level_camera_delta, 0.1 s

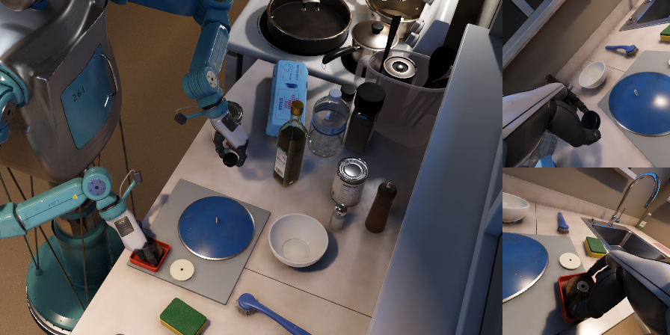R -166 1409 882, 32 94 13, 39 0 -92, 35, tips 15 12 124, 15 81 125, 7 45 63. L 28 1301 1096, 0 100 0, -86 0 52, 21, tips 15 -22 125, 15 -70 125, 6 -45 63. Camera 1448, 5 77 63, 100 -6 0

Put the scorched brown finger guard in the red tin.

R500505500500500500485t502511500i501489499m500500500 L500500500500500500485t501483496i502515497m500500500
